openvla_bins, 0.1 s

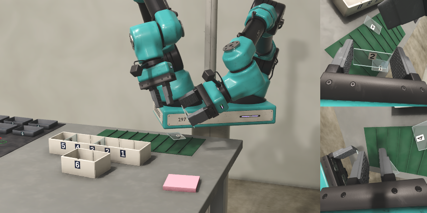R 11 -13 1349, 29 96 -7, -91 29 30, 22. L 81 12 1370, -87 48 8, -27 -61 74, 69. Camera 445, 0 -97 -24

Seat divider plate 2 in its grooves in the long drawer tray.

135 125 129 129 127 124 59 126 125 126 120 139 140 171
